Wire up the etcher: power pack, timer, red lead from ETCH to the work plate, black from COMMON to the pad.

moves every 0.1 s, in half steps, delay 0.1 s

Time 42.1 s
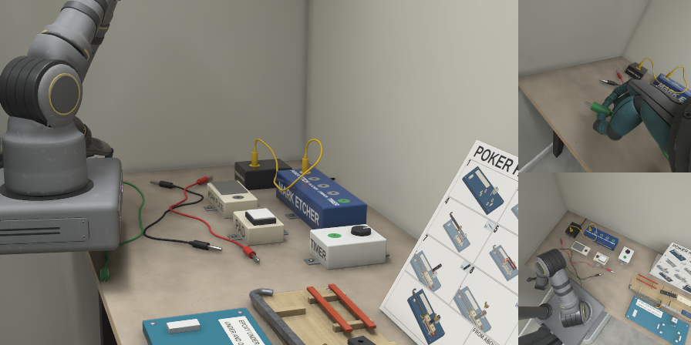C516 R417623685486593534583492555002t514528590i516548591m505538553e436515630

R592416456466514456500
R601422454464516457500
R609430454463516459500
R614436453462516463500
R619444455463516468500
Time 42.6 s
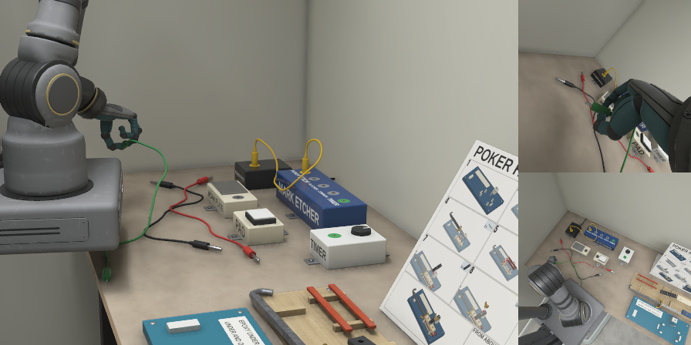C516 R436607676518598511584478551002t514528590i516548591m505538553e427502614

R621452455461516473500
R625460456460516477500
R628466455462514480500
R630472455461512484500
R631478456460510486500
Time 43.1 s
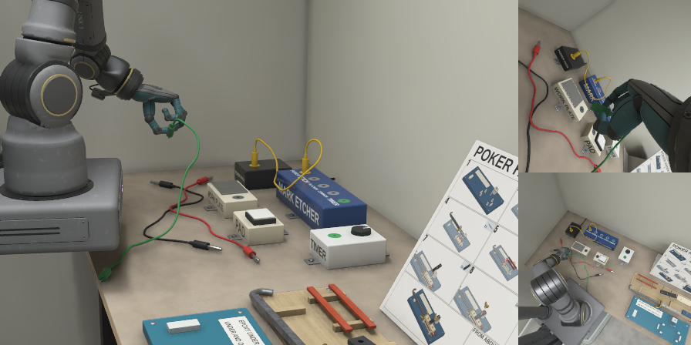C516 R462597666536591482584476548002t514528590i516548591m505538553e426500607

R633486458461510490500
R635494459461508492500
R637500459460508494500
R636504461460506494500
R636512461462504494500
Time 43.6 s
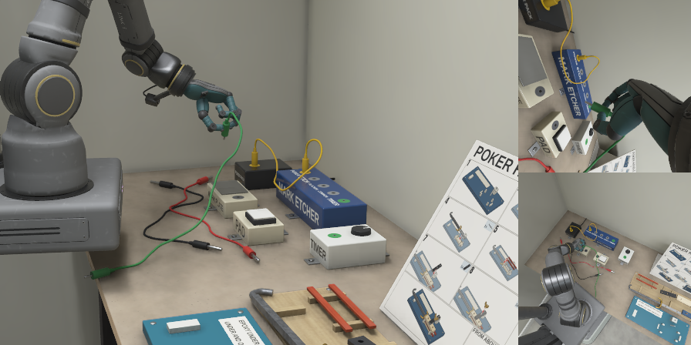C516 R489593656541579455586483548002t514528590i516548591m505538553e435503609

R636518463462500494500
R636524463464498495500
R633532466465498493500e575558522
R630540468465496493500
R626546469465496491500
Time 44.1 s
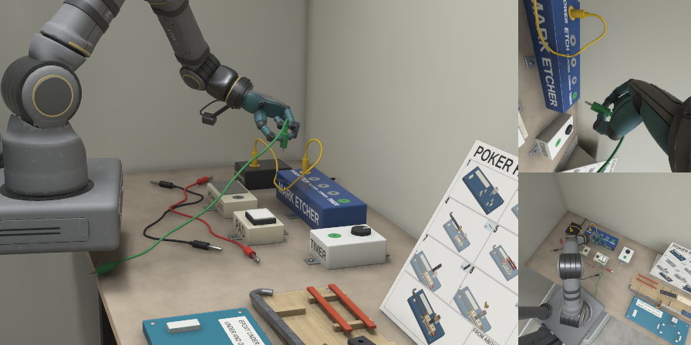C516 R515596649542565436587493550002t514528590i516548591m505538553e449512614

R614552474469494492500
R599556478475494493500
R572556486483494495500
R548550490
R524534496
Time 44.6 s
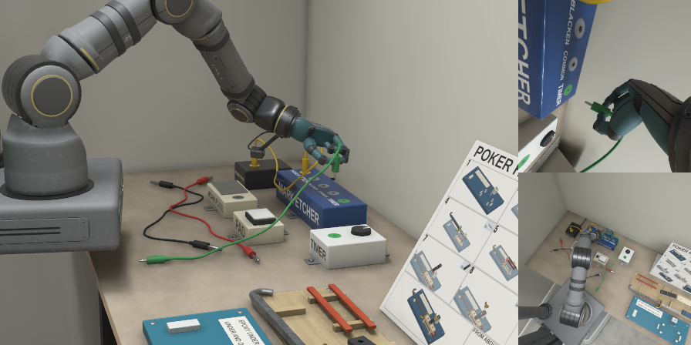C516 R540607643546545424585501552002t514528590i516548591m505538553e462528619

Rt503516491m500500499
R502506499
hold
hold
hold
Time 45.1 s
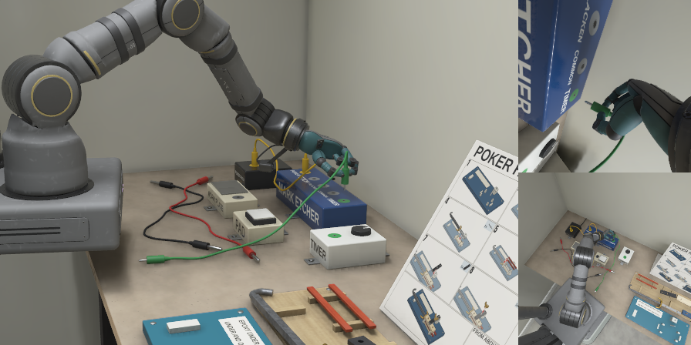C516 R544611642547544424585501553002t515528590i516548591m505538552e464532621

R498508499502500499500
R498518499505500497500
R498524499
R501524498
R501522498
R501520498
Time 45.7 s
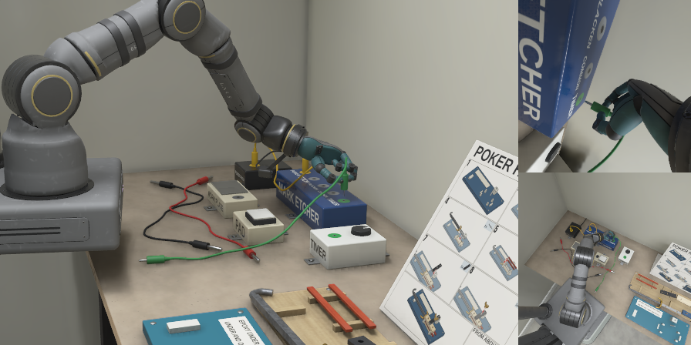C516 R543615642548545425585499553002t515528590i516548591m505538552e465534621

R501518498
R501516498
R501512498
hold
hold
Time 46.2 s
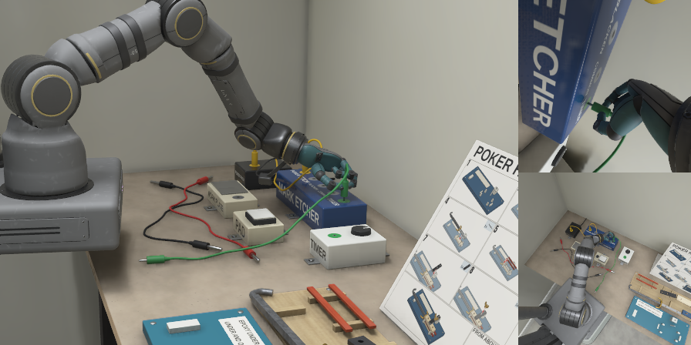C516 R543618642548545425585498553002t514528590i515548591m505538552e466536622

R501504498
hold
hold
R499504498t504517491i504483488
R499506498
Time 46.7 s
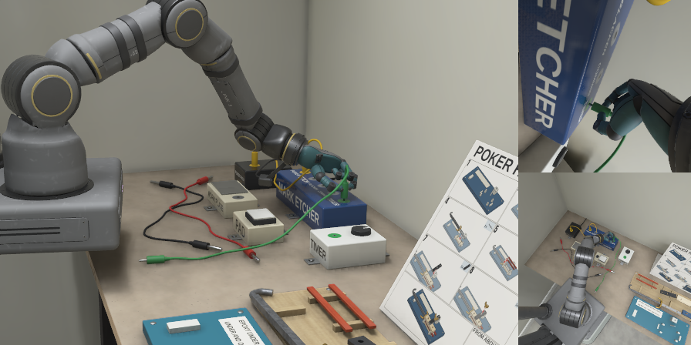C516 R543618642548545425585499553002t514528590i516548591m505538552e466537622

R499510498
R499516498
R499520498
R499522498
R499526496
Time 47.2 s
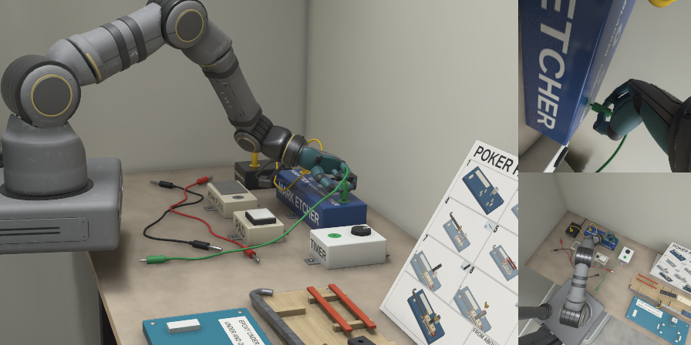C516 R543619642548545425585498553002t514528590i515548591m505538552e466537623

R499528496
Rt503517491i504483489
hold
hold
hold
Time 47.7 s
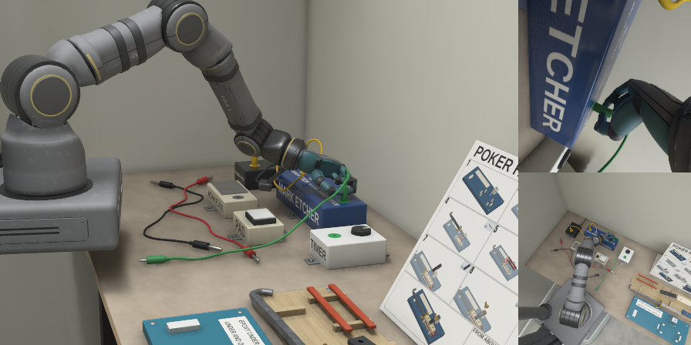C516 R543621642548545425585498553002t513528589i515548591m505538552e466539623

R501510498t504513494i503487492
R501502498t501504498i501495498
R501498498t500499500i500500501
R498494499499500502500t500499500i500501500
R491478504t500498500i500502500
R483456510502498501500t500498500i500502499
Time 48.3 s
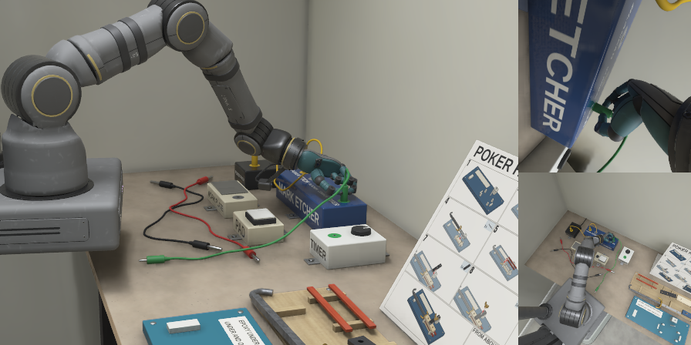C516 R543621642548545425585499553004t512527590i515550592m505538552e466538623

R469428517507492506500t500494500i499506499m500500502
R460412520515482512500t500489501i498513499m500499505
R450408518525468523500t499487501i498515499m500498506
R444416510532458529500t500491501i499511500m500499506
R433434497534452536500t501496500m500500505
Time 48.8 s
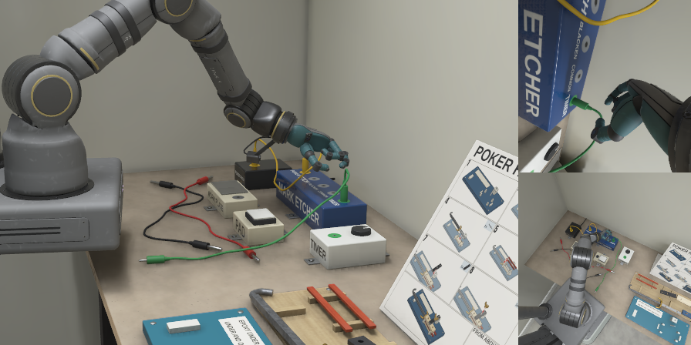C516 R537608646551553433580499560021t511516590i514562591m505536557e460524617

R423454480532452537500
R416476464526454542500
R413494453521458545500m500500501
R414510442514462551500
R415520437508466556500
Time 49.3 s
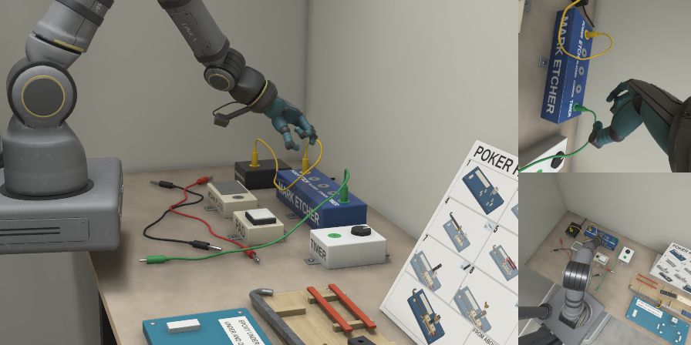C516 R522599644551578464555502583027t512512590i513567591m505536562e445504600

R418526433505470559500
R419530431502476563500
R417534429499480566500
R414540426498482570500
R413544421500482572500
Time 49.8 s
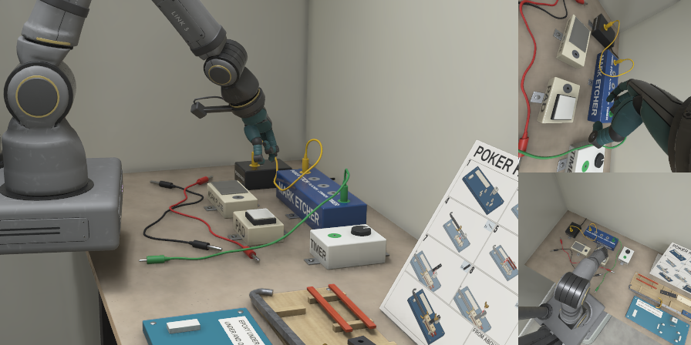C516 R503604631522595476533516593027t512512590i513567591m505536562e437500594

R412548419504480573500
R410552419508476572500e565530488
R407556420515472570500e576540485
R409560422521464563500
R414562426527460557500
